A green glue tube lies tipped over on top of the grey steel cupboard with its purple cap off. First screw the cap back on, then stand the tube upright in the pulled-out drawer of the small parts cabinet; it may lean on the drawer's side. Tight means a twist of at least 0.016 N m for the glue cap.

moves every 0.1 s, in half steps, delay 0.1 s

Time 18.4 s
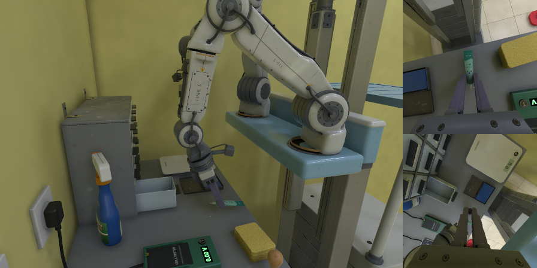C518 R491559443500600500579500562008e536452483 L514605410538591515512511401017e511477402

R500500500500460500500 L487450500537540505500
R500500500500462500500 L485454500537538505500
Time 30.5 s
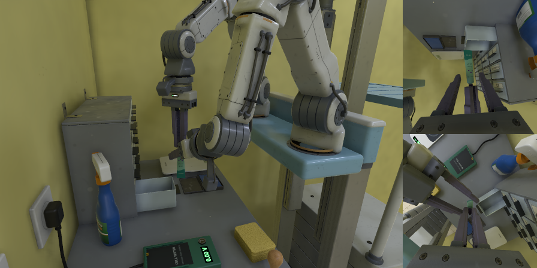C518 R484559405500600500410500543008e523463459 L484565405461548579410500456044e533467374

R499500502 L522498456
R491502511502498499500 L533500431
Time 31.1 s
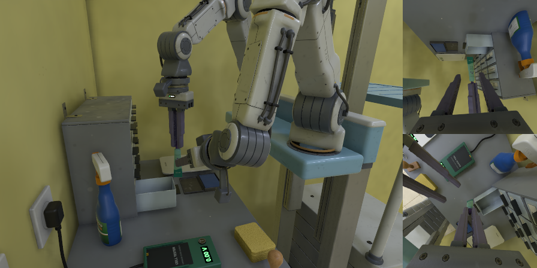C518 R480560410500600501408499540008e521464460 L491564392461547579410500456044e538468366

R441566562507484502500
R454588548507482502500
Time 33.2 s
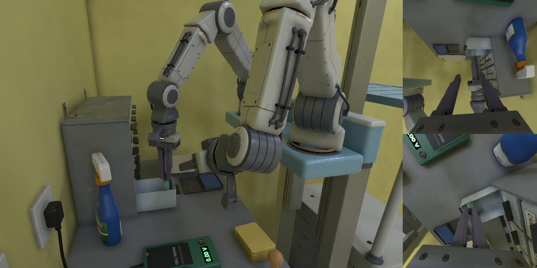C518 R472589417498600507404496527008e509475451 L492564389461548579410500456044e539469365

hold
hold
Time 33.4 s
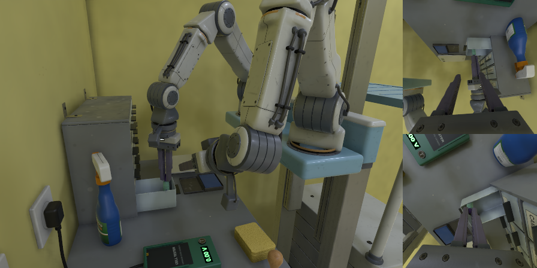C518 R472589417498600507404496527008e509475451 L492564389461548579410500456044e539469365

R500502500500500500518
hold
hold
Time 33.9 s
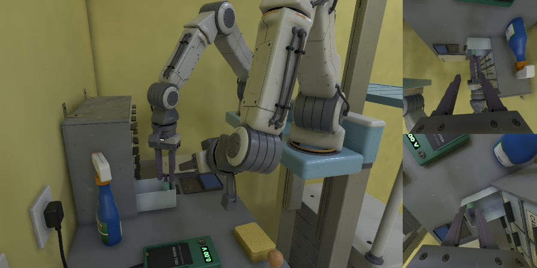C518 R472590417498600507404496527026e509475451 L492564389461548579410500456044e539469365

R500482500
R500462500
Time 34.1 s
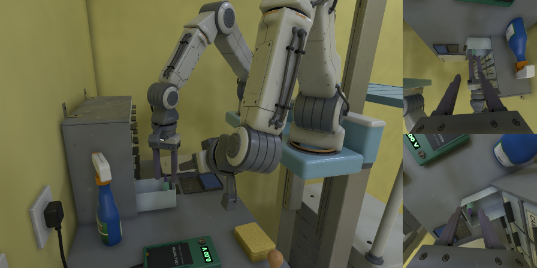C518 R472590417498600507404496527043e509475451 L492564389461548579410500456044e539469365

R504432501
R511408503
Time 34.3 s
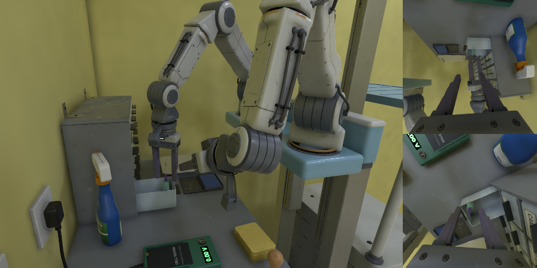C518 R472588417498600507404496527043e510474452 L492564389461548579410500456044e539469365

R525400505
R538404509
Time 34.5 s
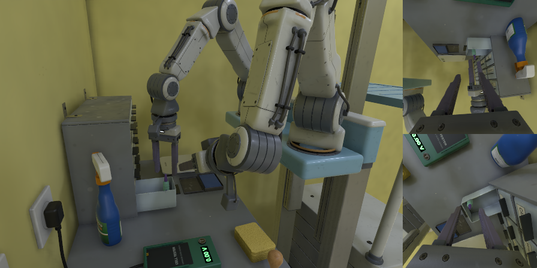C518 R472580417498600507404496527043e514469456 L492564389461548579410500456044e539469365

R545424511
R543442512
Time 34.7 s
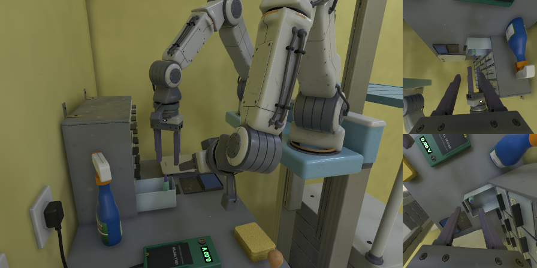C518 R475572417498600507404496527043e518466459 L492564389461548579410500456044e539469365

R532464509
hold
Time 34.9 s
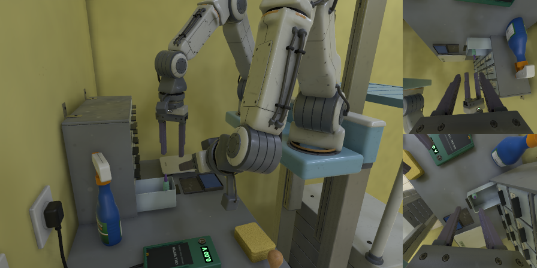C518 R478569418498600507404496527043e519464460 L492564389461548579410500456044e539469365

hold
hold
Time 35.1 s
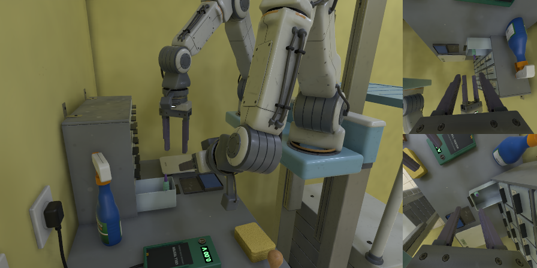C518 R480567419498600507404496527043e521463461 L492564389461548579410500456044e539469365

hold
hold
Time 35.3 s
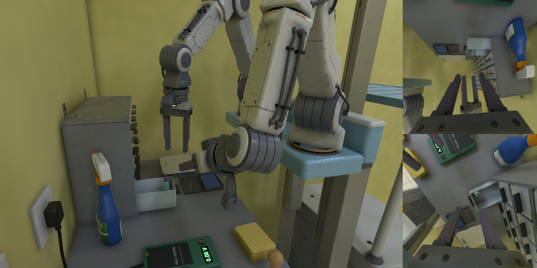C518 R480567419498600507404496527043e521463461 L492564389461548579410500456044e539469365

hold
hold
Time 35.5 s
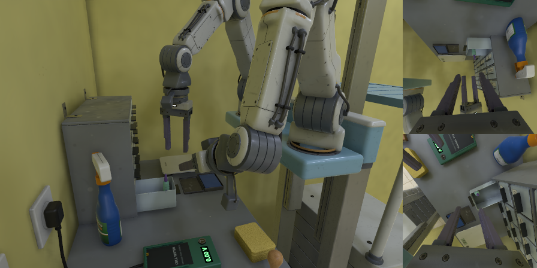C518 R480567419498600507404496527043e521463461 L492564389461548579410500456044e539469365

hold
hold
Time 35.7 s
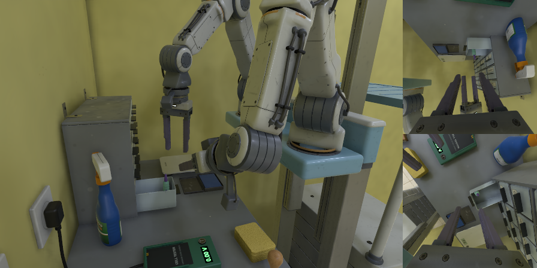C518 R480567419498600507404496527043e521463461 L492564389461548579410500456044e539469365

hold
hold
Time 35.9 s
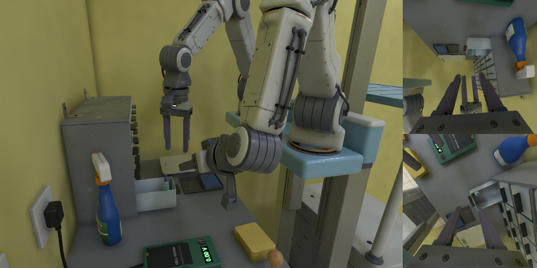C518 R480567419498600507404496527043e521463461 L492564389461548579410500456044e539469365

done
